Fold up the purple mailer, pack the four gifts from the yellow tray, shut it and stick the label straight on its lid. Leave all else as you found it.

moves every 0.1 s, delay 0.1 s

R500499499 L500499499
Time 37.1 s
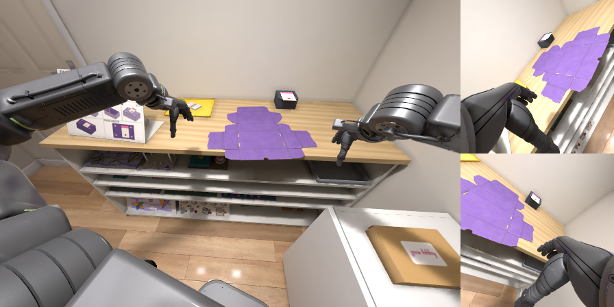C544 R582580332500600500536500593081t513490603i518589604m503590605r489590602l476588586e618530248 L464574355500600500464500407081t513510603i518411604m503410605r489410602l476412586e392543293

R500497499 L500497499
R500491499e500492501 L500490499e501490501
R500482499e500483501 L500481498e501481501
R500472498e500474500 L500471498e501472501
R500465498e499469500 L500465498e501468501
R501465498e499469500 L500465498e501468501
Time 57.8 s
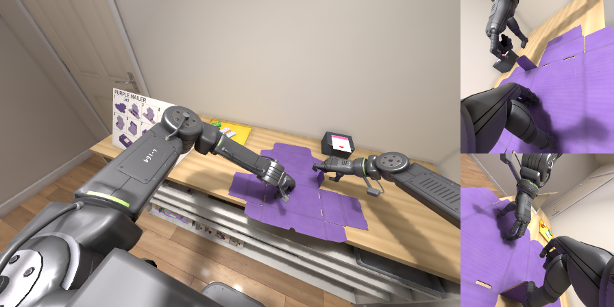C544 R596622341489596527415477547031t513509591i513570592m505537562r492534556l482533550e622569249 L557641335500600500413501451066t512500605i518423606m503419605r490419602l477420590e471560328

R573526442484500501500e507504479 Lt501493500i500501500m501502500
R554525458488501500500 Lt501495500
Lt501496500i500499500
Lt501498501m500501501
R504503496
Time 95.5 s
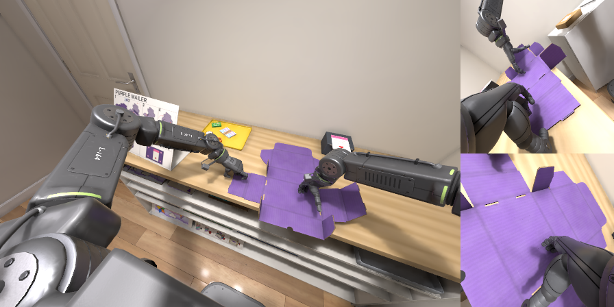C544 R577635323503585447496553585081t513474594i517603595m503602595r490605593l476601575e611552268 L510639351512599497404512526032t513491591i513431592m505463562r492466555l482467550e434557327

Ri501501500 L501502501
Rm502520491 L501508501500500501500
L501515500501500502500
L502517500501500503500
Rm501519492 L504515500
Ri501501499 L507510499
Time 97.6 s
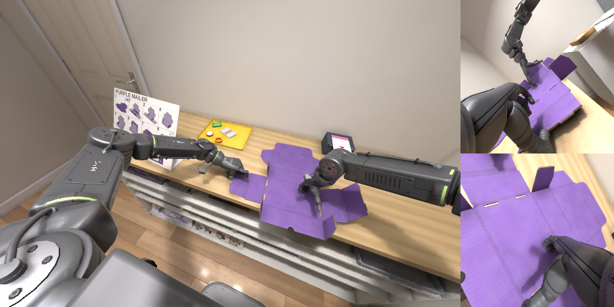C544 R578635322503585447497553585081t513474594i518605594m503602595r490605593l476601575e612552268 L514636350541591490412542524033t513492591i513431592m505463562r492466555l482467550e428570323

L522480493500501499500
Rm504519492 L527482492500501501500t499495498
Ri501501500 L530486491500501502500
L532491491500501504500
Rm504518493 L531496492500500505500
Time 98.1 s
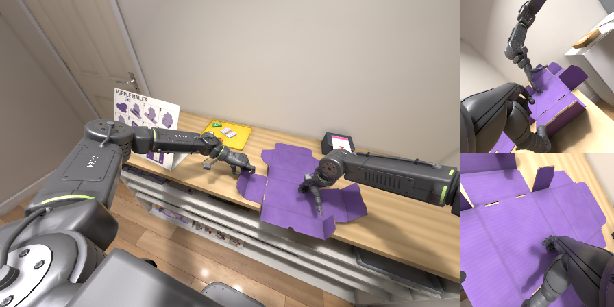C544 R578635323503585447497553585081t513474594i519606594m503603595r490605593l476601575e612552268 L520628348540591490412541524026t512486589i513431592m505463562r492466555l482467550e429565325

Ri499499501 L527498494501500505500t501503500
L511495498500500502500t501505501
L494493503499500498500t501506501
Ri498498501 L476498509t501506501
Ri497499500m503518493 L465507512499500498500
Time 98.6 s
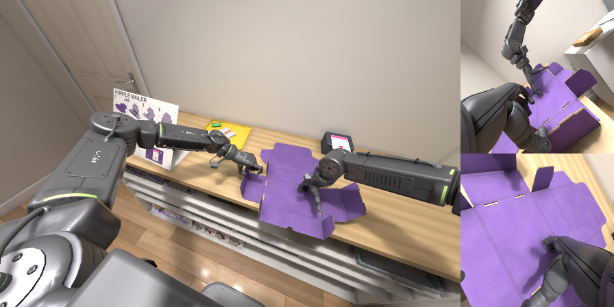C544 R577635323503585448496552585081t513474594i520605595m504602595r490605593l476601575e611552268 L524625347536593491411538524029t513489590i513431592m505463562r492466555l482467550e432561327

Ri497499500 L463520513500500501500t500502500
Rm503518493 L469530511501500503500
Ri497499501 L482536507501500505500
Ri497498501 L497535502501500506500
L511526498501500504500
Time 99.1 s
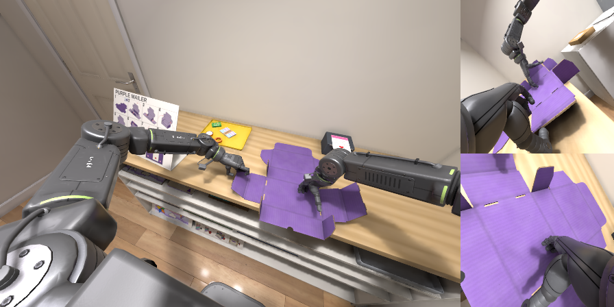C544 R577635323503585447497553585081t513474594i518605595m503602596r490605593l476601575e611552268 L513634350535593491410536524032t513491591i513431592m505463562r492466555l482467550e426565324

L520515495500500501500
L523501494499500496500
L523489494498500492500
Rm503519492 L522478494497500488500
L523469494497500487500
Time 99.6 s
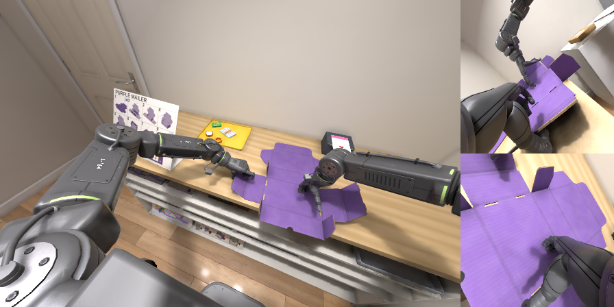C544 R577635323503585448496553585081t513474594i518604595m503602596r490605593l476601575e611552268 L520636348537592490411538524032t513491591i513431592m505463562r492466555l482467550e431569325

L525466493497500488500
Ri498499500 L528465492497500490500
L532467490
Rm503520492 L535468490t499499500
L538473488
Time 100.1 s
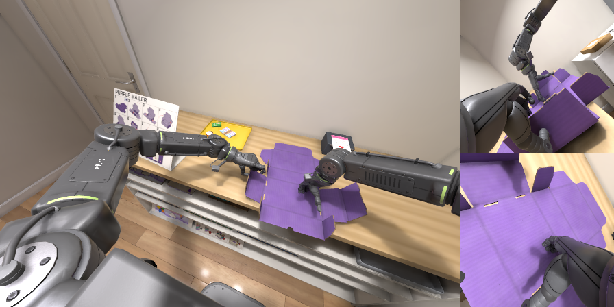C544 R577635323503585447497553585081t513474594i517604594m503602596r490605593l476601575e611552268 L530623345549586487417550523033t513493591i513431592m505463562r492466556l482467550e431569325

L542479488
Ri500500501 L543486487
L542492488
Ri501500501 L533497490
Ri501500500 L521499494500500500500
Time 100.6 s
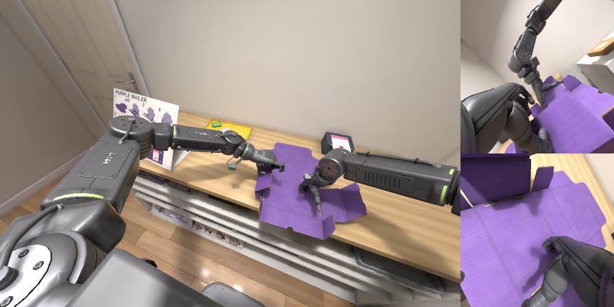C544 R577635323503585447497553585081t513474594i516604595m504602596r490605593l476601575e611552268 L545616340549586487417551523031t512491591i513431592m505463562r492466555l482467550e440565328

Ri502500500 L497497502501500503500t501499500
Rm502520491 L476493509502500507500
L458487514503500511500
L452481516504500514500
Ri502500500 L460476514504500514500t499500500
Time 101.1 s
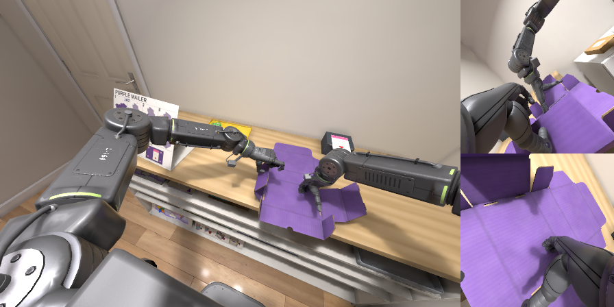C544 R577635323503585448497553585081t513474594i516604595m504602596r490605593l476601575e611552268 L540614341543589489414545524030t513490591i513431592m505463562r492466555l482467550e440560329

Rm501520491 L473474506504500514500
Ri503500500 L486480483509499514500t500501500e497444491
L493490458514497513500e504435488
Ri503501500 L496509442517497512500
Ri504501500m500521491 L496524439518497510500
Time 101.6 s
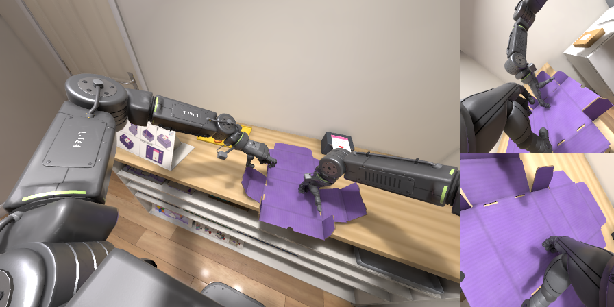C544 R577635323503585447497553585081t513474594i517604595m504602596r490605593l476601575e611552268 L531607337527596500407526526031t513491591i513431592m505463562r492466555l482467550e436541326

Ri503501500 L496533447515498507500
Ri504500499m500520491 L496535459512498506500e539477497
L496535467510498505500e533494502
L496532475508498505500e526505505
Ri499500500m500520491 L496526481506499505500e519508505
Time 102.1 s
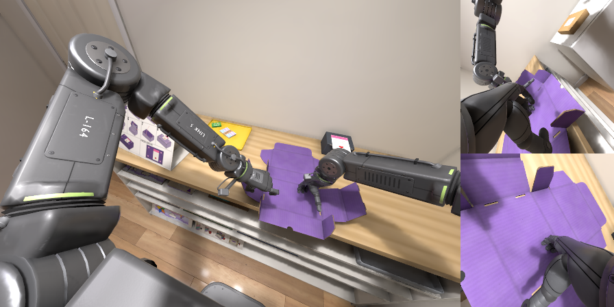C544 R577635323503585447497553585081t513474594i520604594m504602595r490605593l476601575e611552268 L530618319519596519404513526031t513491591i513431592m505463562r492466555l482467550e448526324

Ri498500501 L498517488e512507504
Ri497500501 L499509494502500502500e506504502
Le503502501
hold
L501501501
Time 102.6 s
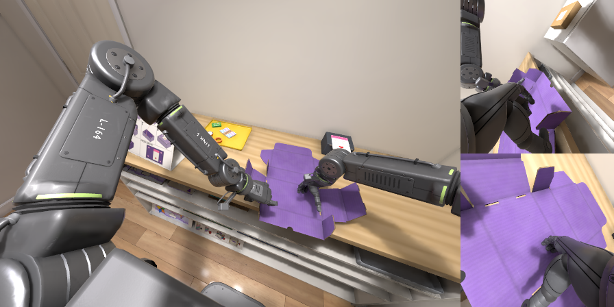C544 R577635323503585447496553585081t513474594i519605595m503603595r490605593l476601575e611552268 L529624315515596523404509526031t513491591i513431592m505463562r492466555l482467550e453528325

Ri498499501
Ri497499500m501519492
hold
hold
Rm502519492 L502501502
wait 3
L501502501
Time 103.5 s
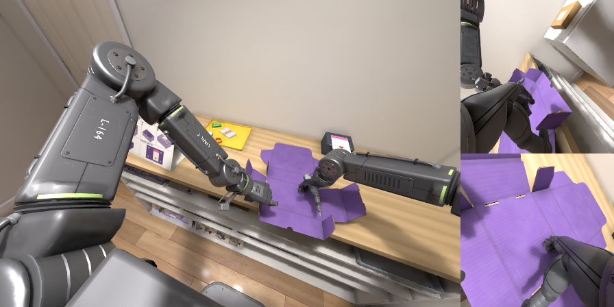C544 R577635323503585447496553585081t513474594i517604594m503602595r490605593l476601575e611552268 L529624315515596523404508526031t513491591i513431592m505463562r492466555l482467550e453528325

L501507501t500495500i500504500
L502512501
L502516501i501505500
Rm502519493 L502518501t501496500i501505500
Ri499500501 L501518501i501505500
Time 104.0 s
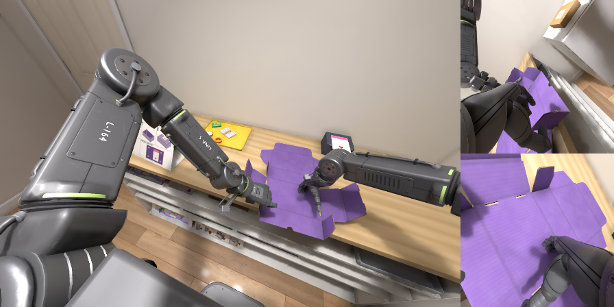C544 R577635323503585447496553585081t513474594i517604594m503602595r490605593l476601575e611552268 L530627315515596523404508526024t513486591i513435592m505463562r492466555l482467550e454531326

L501517501i501505500
Ri500500501 L501515501t500498500i500505500
L501513501i500505500
L501510501t500497499i500505500
Ri500500499 L501508501t501496499i501505500
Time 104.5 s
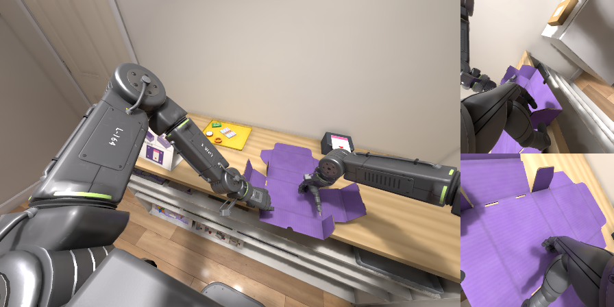C544 R577635323503585448496552585081t513474594i517604596m503602596r490605593l476601575e611552268 L530633315515596523404508526017t513482591i514443592m505463562r492466555l482467550e454537328

Lt501496500i501505500
L502503501t501496500i501505500
Rm501519492 L503501501t500496500i500505500
Ri501500500 Lt500496500i500505500
L503500500t500496500i500505500
